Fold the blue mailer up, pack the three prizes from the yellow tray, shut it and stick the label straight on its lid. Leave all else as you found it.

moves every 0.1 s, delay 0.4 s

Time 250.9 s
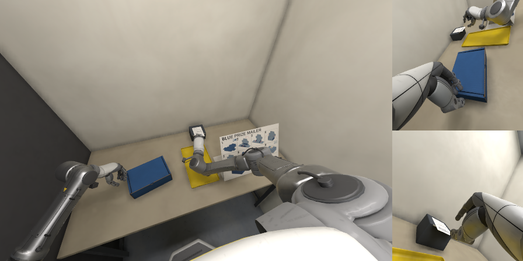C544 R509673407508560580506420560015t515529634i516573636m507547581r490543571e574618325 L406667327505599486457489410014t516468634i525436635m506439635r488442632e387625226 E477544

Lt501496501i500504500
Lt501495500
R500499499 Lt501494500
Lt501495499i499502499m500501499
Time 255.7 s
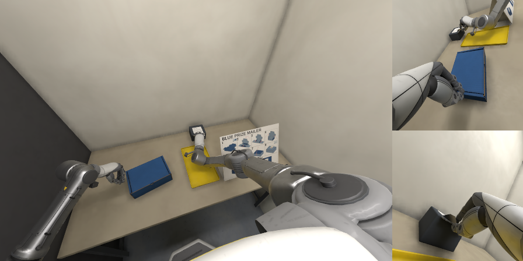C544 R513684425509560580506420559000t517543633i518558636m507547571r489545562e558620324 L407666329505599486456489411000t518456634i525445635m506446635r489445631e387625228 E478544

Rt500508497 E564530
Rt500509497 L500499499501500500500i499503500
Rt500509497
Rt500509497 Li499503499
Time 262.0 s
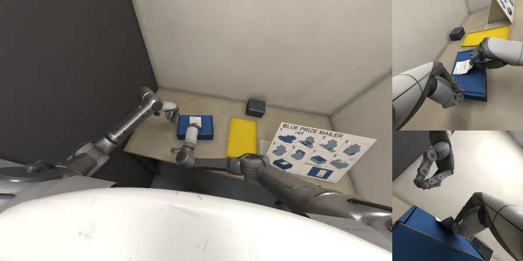C559 R502672362521560577516420558000t517543633i518555634m507548568r489546560e563627282 L471661368498599486417490445000t517458634i525448635m506446635r489445631e403620291 E508558

hold
hold
L514501505
L529502512
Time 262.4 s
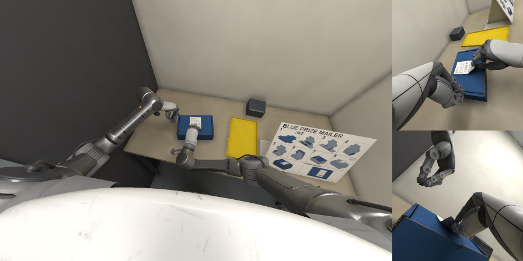C559 R502672361521560577516420558000t517543633i518555634m507548568r489546560e563627282 L471661368497599486417490445000t517458634i525448635m506446635r489445631e403620291 E508558

L541504519
L546504521
L547504521
L544504519
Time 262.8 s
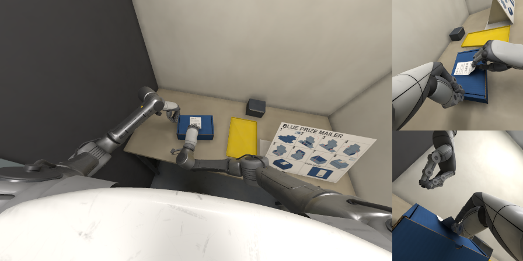C559 R502672361521560577516420558000t517543633i518555634m507548568r489546560e564627282 L476662370498599486417490445000t517458634i525448635m506446635r489445631e407621294 E508558

L536507514501499500500
L529510508
L523515503
L519519499
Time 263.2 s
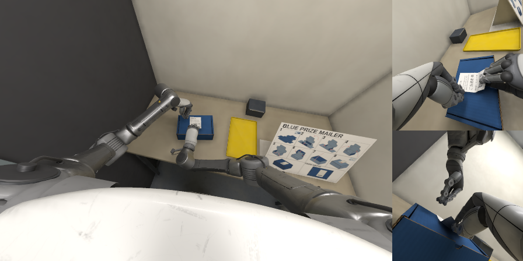C559 R502672361521561577516420558000t517543633i518555634m507548568r489546560e563627282 L494664379497599485417489445000t517458634i525448635m506446635r489445631e422620304 E508558

L511517498
L504511499
L501508499
L500508498
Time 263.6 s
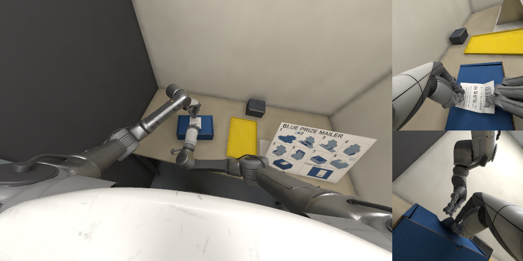C559 R502672361521560577516420558000t517543633i518555634m507548568r489546560e563627282 L504671381497599485418489444000t517458634i525448635m506446635r489445631e431621306 E508558

hold
L500502498
hold
hold
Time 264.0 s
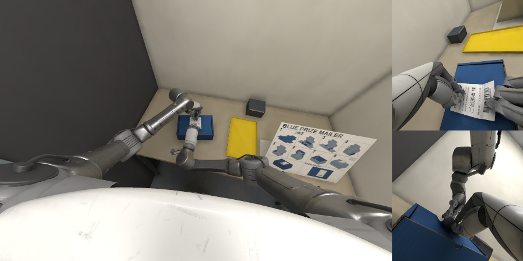C559 R502672361521561577516420558000t517543633i518555634m507548568r489546560e563627282 L505675382498599486418490444000t517458634i525448635m506447634r489445631e433622306 E508558

Rt501505499i501496499
Rt500501500i500499500
Rt500499500i500501500
Lm500499501
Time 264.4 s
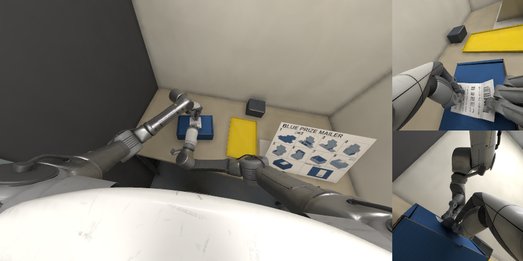C559 R502672361521560577516420558000t517543633i518555634m507548568r489546560e563627282 L505675382498599486418490444000t517458634i525448635m506448634r489445631e433622306 E508558

Rt500499500i500501500
Rt500499500i500502500
Rt499496500i499504500 Lt501497499
Rt499495500
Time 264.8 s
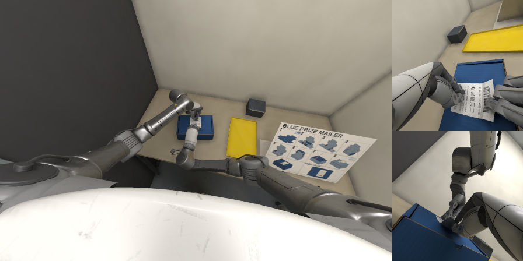C559 R502672361521560577516420558000t517542634i518556635m507548568r489546560e563627282 L505675382498599486418490444000t517458634i525448635m506448634r489445631e433622306 E508558

Rt499496499
hold
Ri500501500
hold
